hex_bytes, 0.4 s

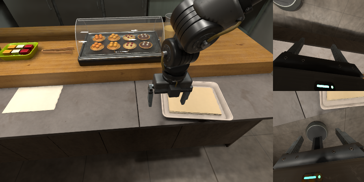R 110 401 315, 0 100 0, 100 0 8, 110. L -587 434 143, -1 100 3, -100 -1 -5, 90. Camera 636, 0 74 68, 100 0 0

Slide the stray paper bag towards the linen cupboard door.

80080180080080080100079A82F8387995FFABB713
